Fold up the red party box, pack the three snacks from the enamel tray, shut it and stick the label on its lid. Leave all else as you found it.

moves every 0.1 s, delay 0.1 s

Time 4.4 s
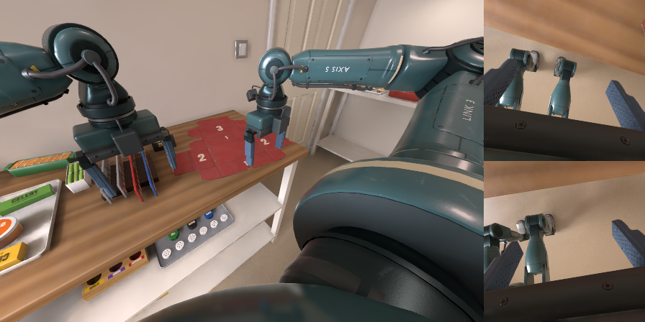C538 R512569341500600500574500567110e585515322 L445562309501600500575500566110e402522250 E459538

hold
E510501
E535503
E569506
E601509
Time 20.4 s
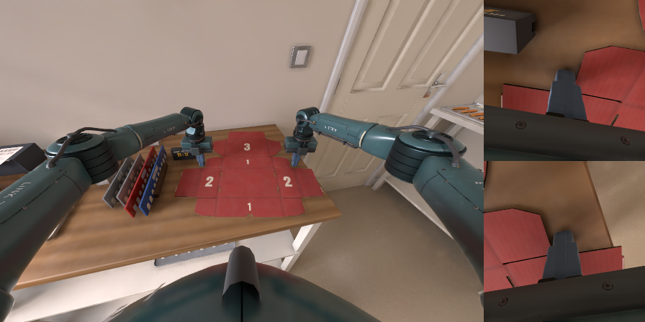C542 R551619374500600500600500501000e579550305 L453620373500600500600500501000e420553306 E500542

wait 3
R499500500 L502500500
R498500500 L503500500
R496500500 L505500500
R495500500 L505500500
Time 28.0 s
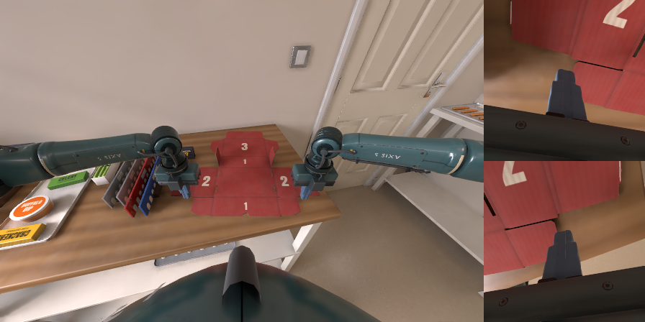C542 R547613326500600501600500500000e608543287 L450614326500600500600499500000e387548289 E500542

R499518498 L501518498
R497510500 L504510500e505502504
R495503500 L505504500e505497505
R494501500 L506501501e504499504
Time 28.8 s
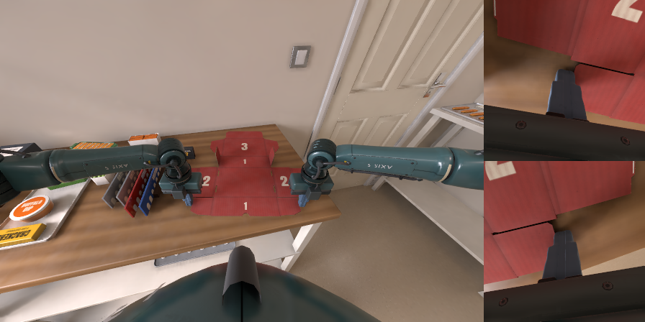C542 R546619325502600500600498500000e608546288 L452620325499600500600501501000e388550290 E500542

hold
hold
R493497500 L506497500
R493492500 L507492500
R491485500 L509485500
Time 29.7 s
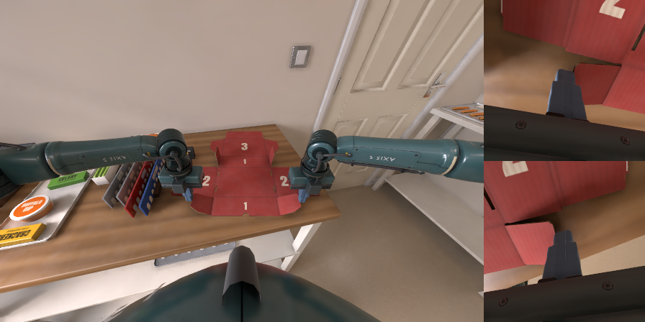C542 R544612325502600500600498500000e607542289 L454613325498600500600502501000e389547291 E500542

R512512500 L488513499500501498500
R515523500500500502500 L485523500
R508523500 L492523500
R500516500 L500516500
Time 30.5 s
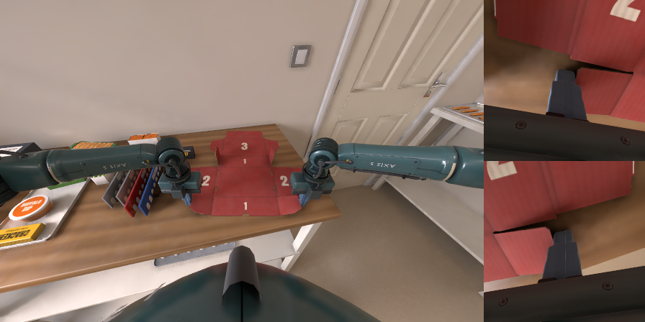C542 R546618325500600500600500500000e608545288 L452619325500600500600500500000e387551289 E500542

R492489500500500516500 L508489500500500484500
R489485500500500520500 L511485500500500480500
R486484500500499520500 L514484500500500480500
R482486500500499520500 L518486499500501480500
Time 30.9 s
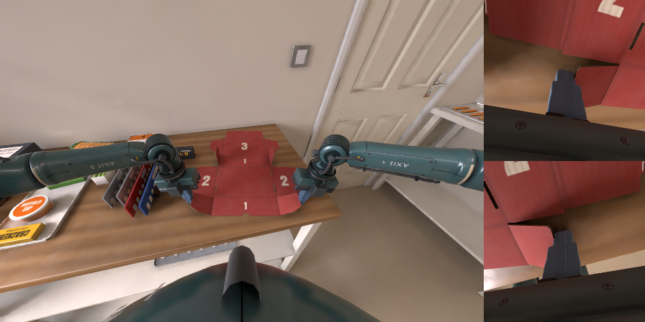C542 R543615325483599500599517500000e613546283 L454616325517599500599483501000e383551285 E500542

R479488500500500520500 L521488499500501480500e491501489
R478491500500501516500 L522491500500500484500e497503495
R477493500500501511500 L522493501500500489500e502504501
R474496500501500503500 L525496500500500497500
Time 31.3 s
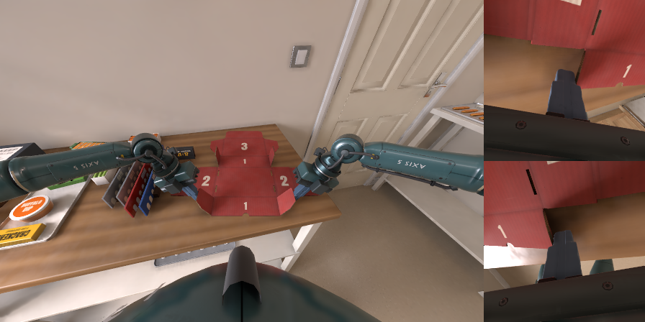C542 R536610325458591500591542500000e616548278 L462611325542591500591458500000e379552280 E500542

R473499500500500494500 L527499500500500506500
R472503500500500487500 L529503500500500513500
R473507501500500483500 L528507500500500517500
R475512501500500481500 L526512500501499519500
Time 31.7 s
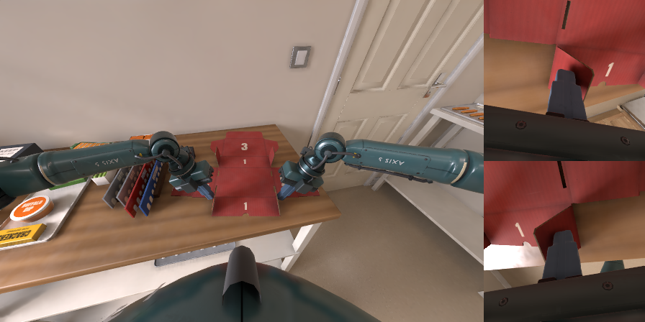C542 R525609325463593500593537500000e609548287 L473611325537593500593463500000e387553289 E500542

R478516501500500481500 L522516501501499519500
R489519500500500481500e458495527 L512518500500500519500
R499514500501500482500 L501513500500500518500
R504490500501500489500 L496490500500500511500
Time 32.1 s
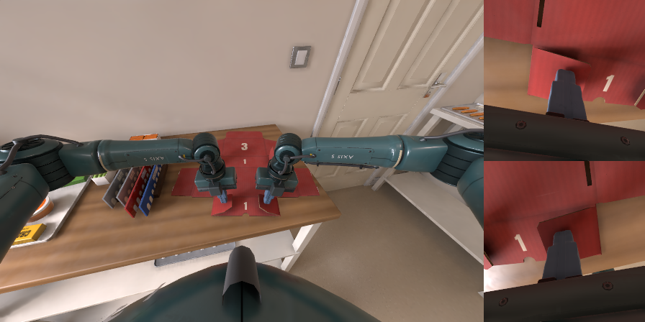C542 R516616325490599500599510500000e591546300 L482617325510599500599490500000e405551301 E500542

R503464500500500496500 L497464500500500504500
R502450500 L498450500
R501452500 L499452499e496474500
R501469500e502488498 L499470500e498481500
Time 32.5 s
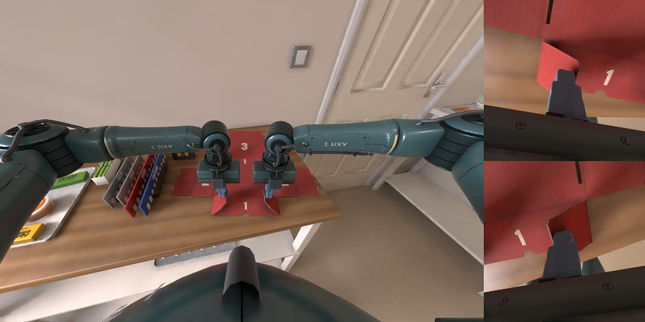C542 R517605325500600500600500500000e588538302 L480606325500600500600500500000e409545304 E500542

Re500493499 L500489500e499492501
hold
L500500500
hold
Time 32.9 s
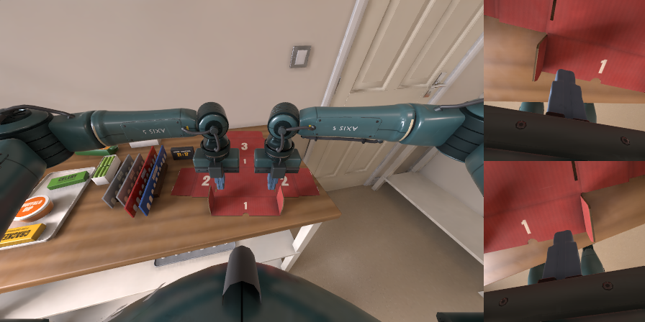C542 R517597325500600500600500500000e589534301 L480598325500600500600500500000e408540303 E500542

hold
hold
R501500503500500500540 L498500503500500500540
R511500517500500501540 L487500518500500499540
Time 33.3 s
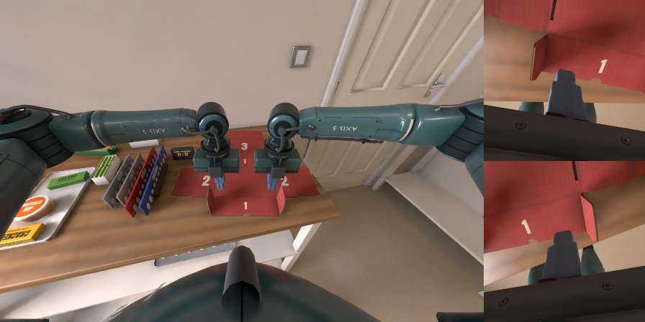C542 R517597325500600500600500500000e589534301 L480598325500600500600500500000e408540303 E500542

R523501532500500502540 L475501533500500498540
R532504538500500503540 L467504538500500497540
R536507534500499503540 L464507534500500497540
R540513526500499502537 L460513526500500497536
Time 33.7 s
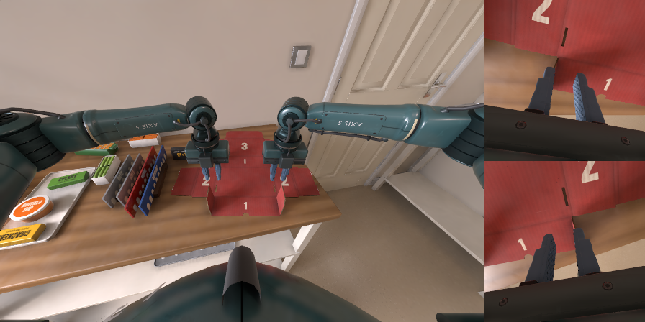C542 R525597336497600500600503500028e592536299 L471598336503600500600497500029e403541301 E500542

R543517520500500502500 L457517520501500498500
R545521517 L455521517501500498500
R545521516501500502500 L456522516500500498500
R542523513500500502500 L459522514500500498500
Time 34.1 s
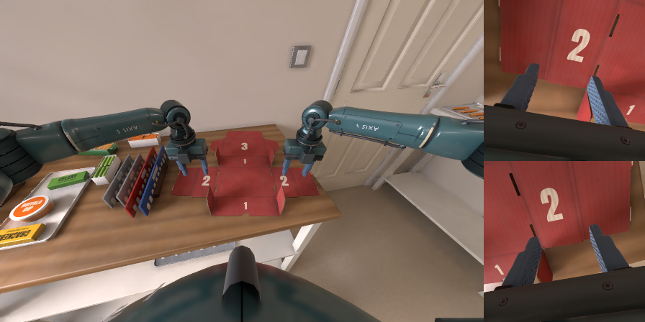C542 R543604346494600500600506501064e600540294 L454605345506600500600494500065e394545295 E500542

R535523511 L465522512
R521524507500500501500 L478524508500500499500
R509524504 L491524503
R501517501 L500518500
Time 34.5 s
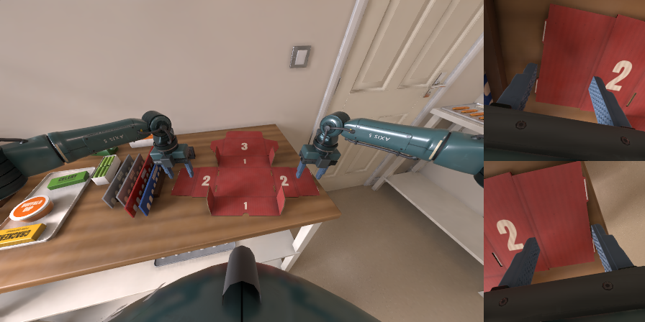C542 R557614350491600499600509501065e605545291 L439615350509600500600491500065e389549291 E500542

R497508500 L504509500
R494502500 L506503500
R493501500 L506500500
R493501500e496497504 L507500500
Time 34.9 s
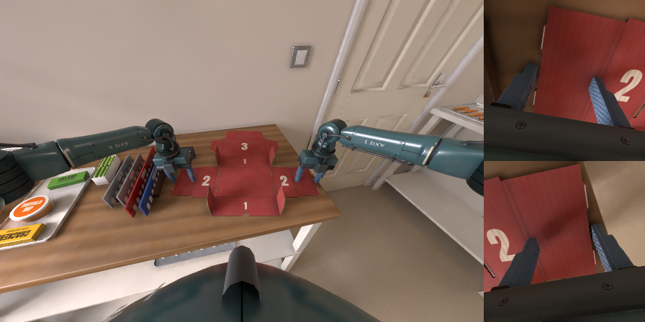C542 R557618351491600500600509501065e604547291 L440620350509600500600491500065e390551292 E500542

R492501500 L508500500
hold
hold
hold
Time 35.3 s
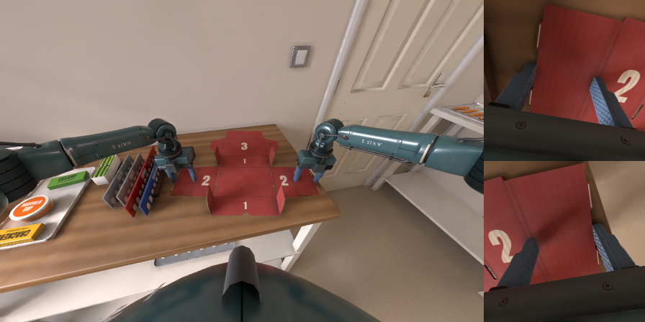C542 R556618351493600500600507500067e603546292 L441620350507600500600493501067e391551292 E500542

R492496500 L507496500
R491492500 L507491500
R489484500 L510483500
R487479499 L513479499
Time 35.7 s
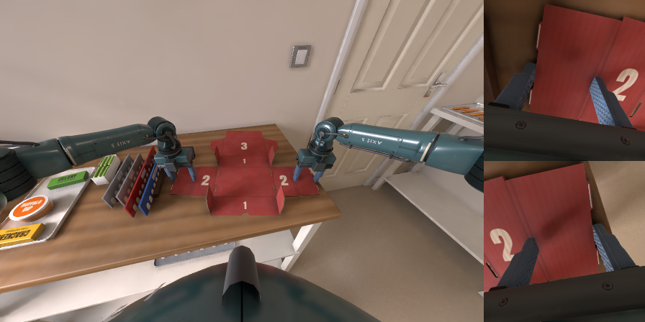C542 R555616351494600500600506500068e603545292 L441617350507600500600493501068e391550292 E500542

R484477499500499503507 L517478499e504489504
R484482499 L517482499
R497497500 L504497499
R511513500 L488514500
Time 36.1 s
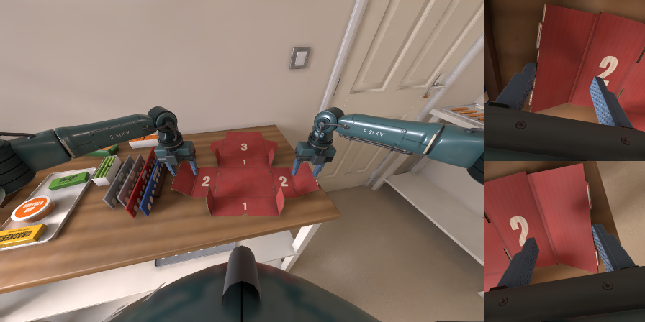C542 R553609351493600500600507501067e602542293 L444610351506600500600494501067e392547294 E500542

R514524500500500502500 L485525500
R509525499 L491524500
R501517499 L500516500
R495507500 L505507500
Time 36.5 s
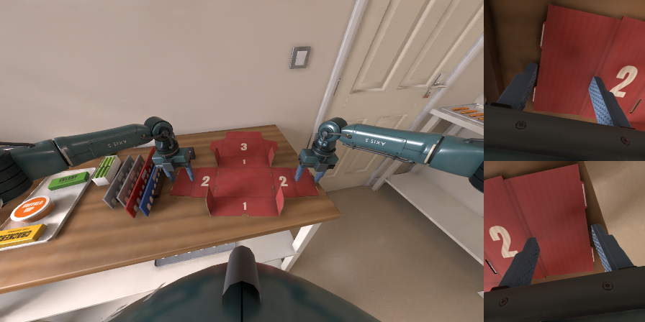C542 R557618350491600500600509501065e604546291 L439619350509600500600491500065e390550291 E500542

R493501500 L508501500
R492499500500500501500 L508499500500500499500
R492491500500500506500 L508492500500501493500
R491483500500500513500 L509483500500501487500
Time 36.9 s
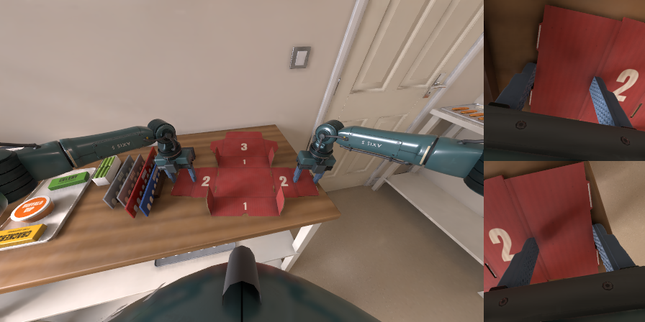C542 R556619351492600500600508500068e603547292 L441620350508600500600492501068e391551292 E500542

R487477500500500518500 L513477499500501482500
R483476499500499521488 L517476498500501480489
R480479499500499522500 L520480498500501478500
R481486500500499521480 L521486499500501479479
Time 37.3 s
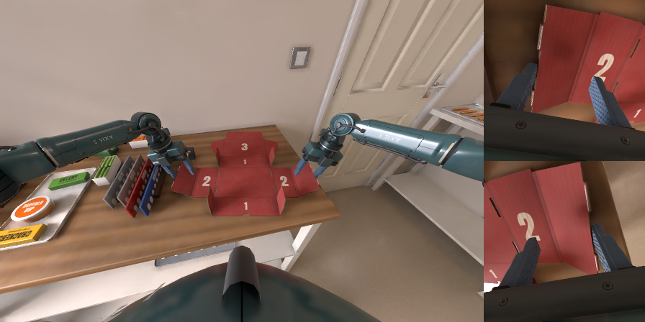C542 R552609351469595500595531501058e608547288 L444610350531595500595469500059e386551288 E500542

R488493501500500513500 L513492501500500487500
R489498500500500504485 L511497500500500496484
R489503500500500493500 L510503500500500506500
R491506500500500485485 L508507500500500515484
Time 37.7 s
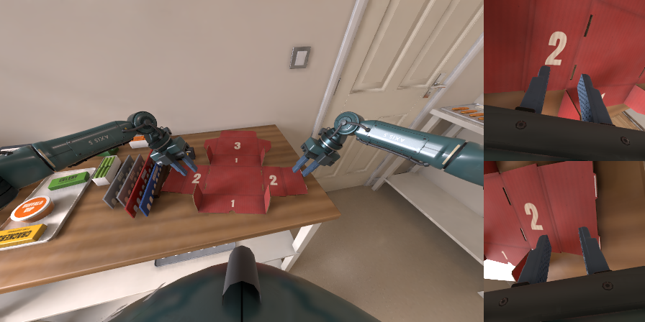C542 R547607351456590500590544501032e609549286 L450608350543590500590457500032e385553287 E500542

R494506500500500481500 L506507500501500519500
R497506500500500480485 L504506500501499520486
R500504500501500480500 L501504500500499520500e520488517
R502503500501500481488 L498502501500500519489e520487516
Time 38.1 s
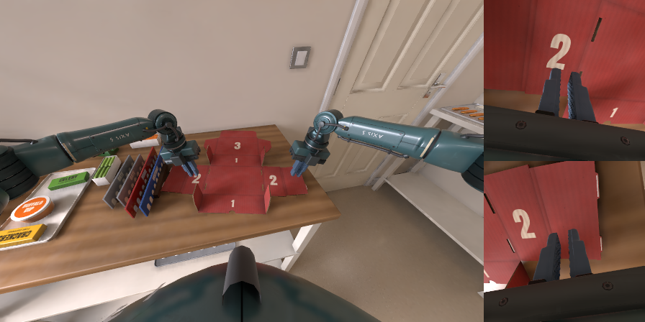C542 R544610350482598500598518501008e603545293 L452611350518598501598482500008e392550293 E500542

R504501500500500486500e487489511 L496501501500500514500
R504500500500500492500 L496500500500500508500
R503500500500501496500 L498500500500500504500
R501501500
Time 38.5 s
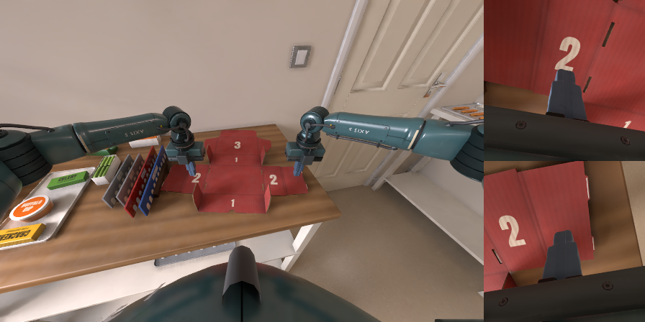C542 R546609350500600500600500501000e597541297 L451611350501600500600499500000e397546297 E500542

R500500501500500500500 L500500500
hold
hold
hold
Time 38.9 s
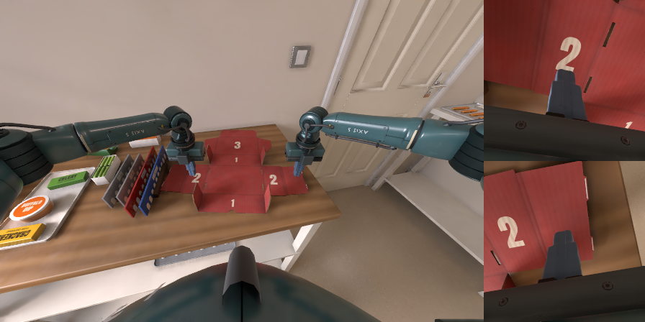C542 R546609351500600500600500501000e597541297 L451610350500600500600500500000e398545298 E500542

R488504499 L500505500
R476508498500501500500 L499509501500501500500
R469510498 L498511502
R470510498500501500500 L498510502500501499500
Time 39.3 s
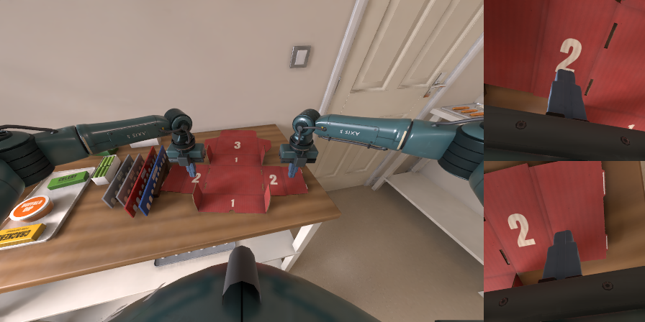C542 R539611350500600500600500500000e594542299 L450613350500600500600500499000e398546298 E500542

R471510498500501500500 L499510501500501499500
R473510498500502500500 L499511501499501500500
R482510499 L499510501
R493510499 L500510501500501500500
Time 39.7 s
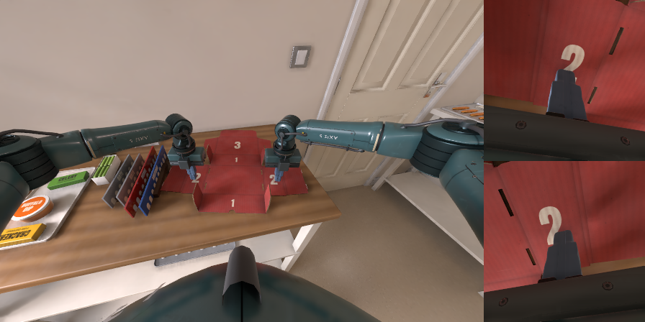C542 R528616349500600500600500498000e586544303 L450617351500600499600500498000e398548298 E500542

R500509500 L501509500
R502508500 L502508499
R506505498500499501500 L506505497500499500500
R512504497 L511504494
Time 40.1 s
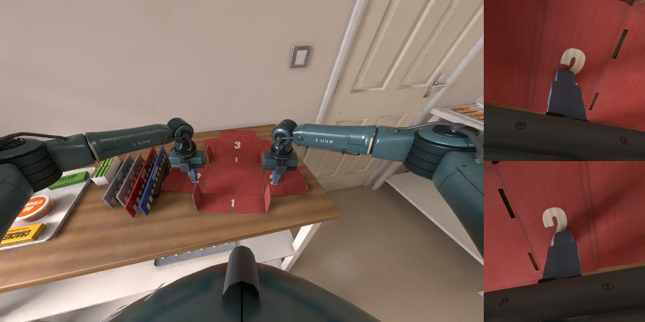C542 R527619349500600500600500498000e584546304 L450620351500600500600500498000e399550298 E500542

R516504496499499500500 L516504492500499500500
R518504495499498499500 L516504491500499500500
R518504495 L516504491
R517503496 L515503492499499500500
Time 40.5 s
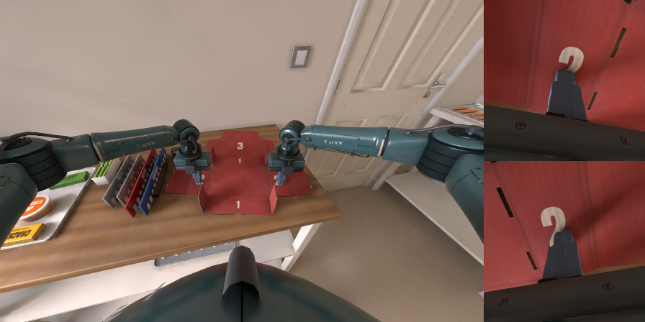C542 R533619348499600500600501500000e589546302 L455620349500600501600500499000e401550299 E500542

R512496497 L510496494
R508490499500499500513 L503489497499499499513
R507487501500499502500 L494487501500499498500
R511490502500500503524 L489491501500500497524
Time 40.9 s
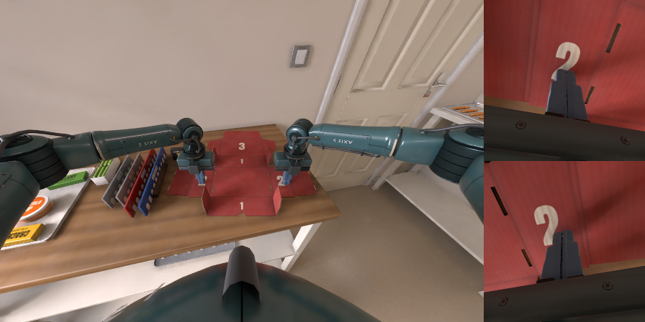C542 R537616347499600500600501501005e592545299 L458617347501600500600499501004e401549299 E500542

R514495502500500503500 L487495502500500497500
R514497502500500503518 L486496503500500496518
R514497502500500503500 L486496502500500496500
R514496502500500503515 L486497502500500497515
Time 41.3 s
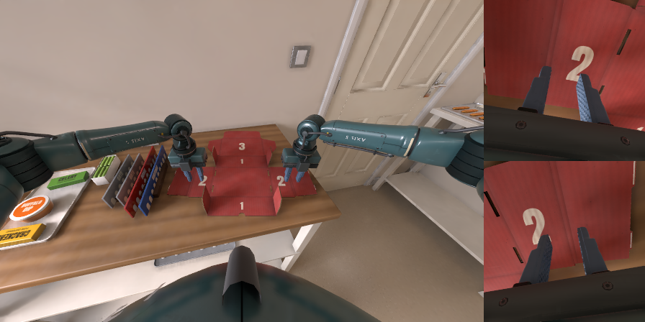C542 R542614348495600500600505501036e597544297 L453615348506600500600494501035e396549297 E500542

R514496502500500504500 L486497502500500497500
R514496502500500504514 L486497502500500497515
R514497502500500503500 L486496502500500496500
R515497502500500503509 L485497502500500496509
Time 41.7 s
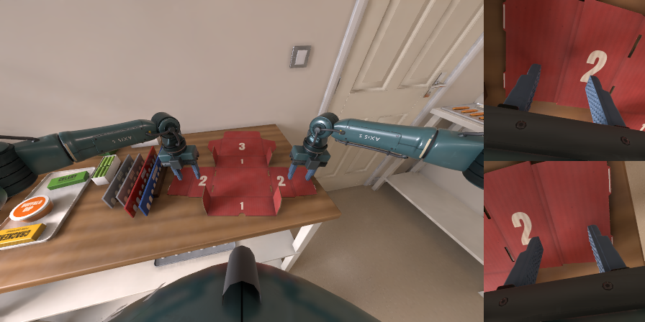C542 R548612349489599500599511501059e602544293 L447613348510599500599490501059e392548293 E500542

R520499502499500503500 L479499502
R525501502 L475501502500500498500
R518502501500500501500 L482501501
R507501500 L492501500
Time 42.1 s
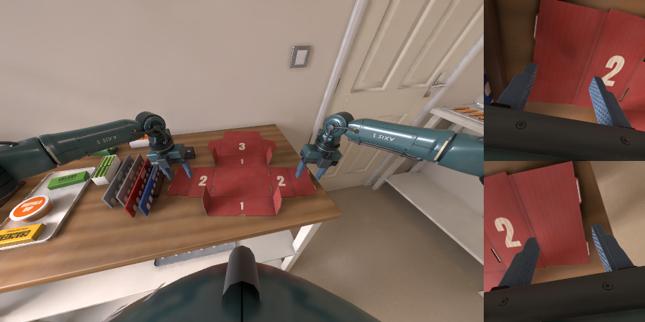C542 R557612349486599499599514501065e606544289 L438613349514599500599486501065e387549289 E500542

hold
hold
R495510501500501499500 L498510502500500501500
R491519503e492503507 L497518504
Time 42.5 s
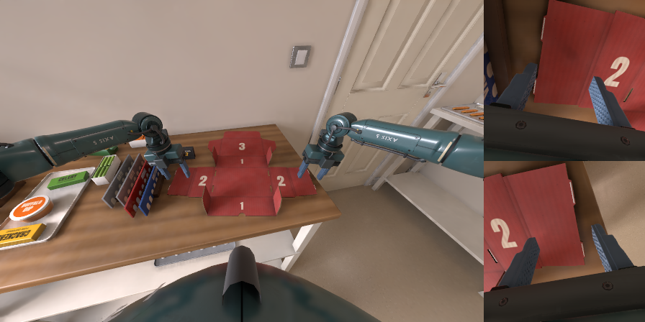C542 R557612350486599500599514501065e607545288 L437613349515599500599485501065e386549288 E500542

R491518502e493504506 L498517504
R493508502 L502508502
R492502500 L508502500
R490501500 L510501499e505497505
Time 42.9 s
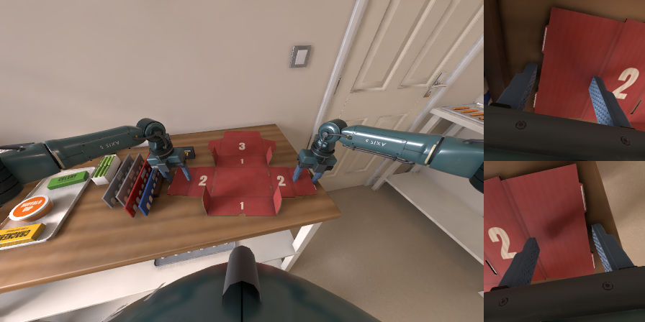C542 R554618350487599500599513500065e604546291 L437619350514599500599486501065e387551289 E500542

R492500500 L507501500
hold
L505500500500501499500
hold
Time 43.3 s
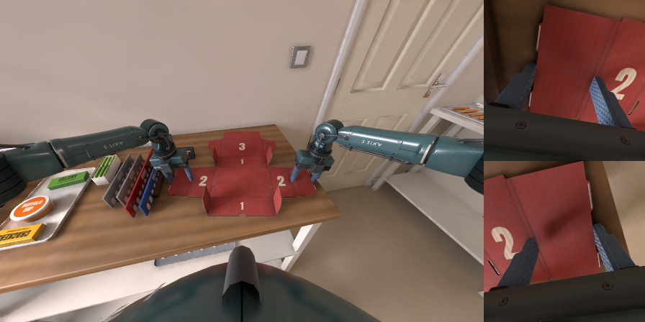C542 R553618350488599500599512500067e603546292 L438619350512599500599488501067e388550290 E500542

R494499500 L505498500500501498500
R494492500500500505500 L506491500500501495500
R493484501500500508500 L508484499500500492500
R489478501500500514500 L512478499500500486500
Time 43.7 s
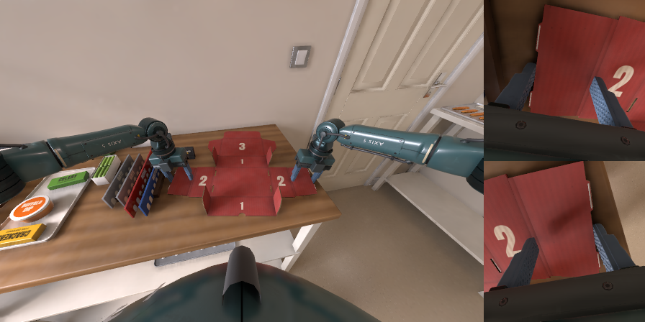C542 R553616350485599500599515499067e604546291 L438617350515599500599485500067e388550290 E500542

R485477500500499519489 L515477499500501482489
R483480500501499521500 L518480499500501479500
R485485500501500519479 L517485500500501480479
R487492500500500513500 L513492500500500486500
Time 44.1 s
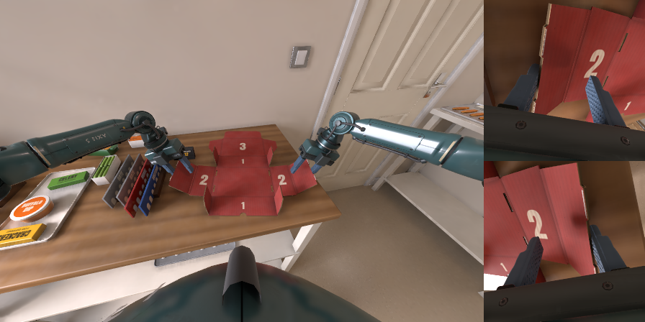C542 R548608350462593500593538500052e608546288 L443609350537593500593463500053e384550287 E500542

R488498500500500504484 L512499500500500495484
R489504500500500493500 L511504500500500507500
R491506500500500485484 L510506500500500516484
R493507500500500481500 L507506500500500519500
